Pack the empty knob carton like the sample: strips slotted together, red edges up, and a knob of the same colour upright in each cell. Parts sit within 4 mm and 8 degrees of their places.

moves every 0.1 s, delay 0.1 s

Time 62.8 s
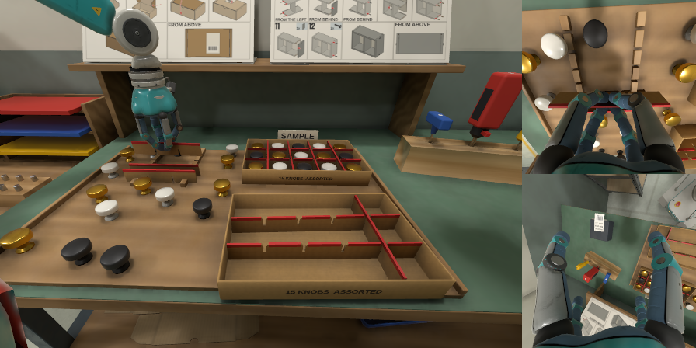C532 R572456302543590498429535561126t500427623i572500623m500572623r428500623e572416235 L445548361500600500577500564004t500509623i509500623m500492622r492500623e395457325 E537532

L526495482500511501500i491501495r509501495
L530497478499514501500e516501510
L533497477499516501500
L534497476500517502500
L534498475500516502500
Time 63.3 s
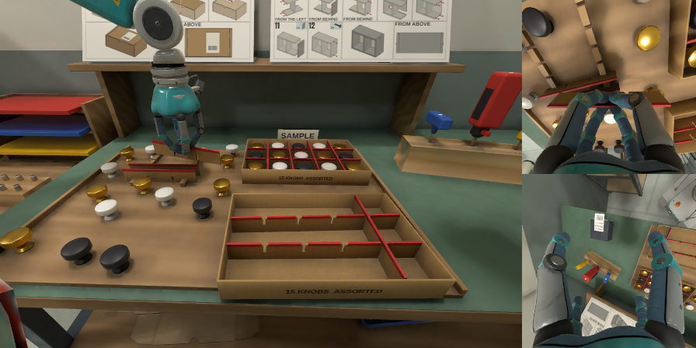C532 R569456305543590499428535560126t500427623i572500623m500572623r428500623e569415238 L454545353498600499588502547004t500509622i509500623m500492622r492500623e397456329 E537532

L534498475499516501500
L534498476498517501500
L534497476499517501500
L534497475499516501500i491501495r509501495
L533498475499516502500i491501495r509501495e535504510
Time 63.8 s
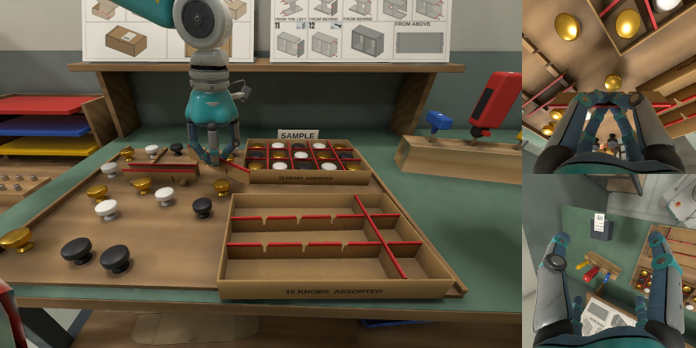C532 R569456305543590499428535560126t500427623i572500623m500572623r428500623e569415238 L475545339494600499599506514004t500509622i509500623m500492622r492500623e411460336 E537532

L534498476499516502500i491501495r509501495e537502508
L534498476498517501500i491501495r509501495
L533498475498517501500i491501495r509501495
L534496476498516501500i491501495r509501495
L534498475498516501500i491501495r509501495
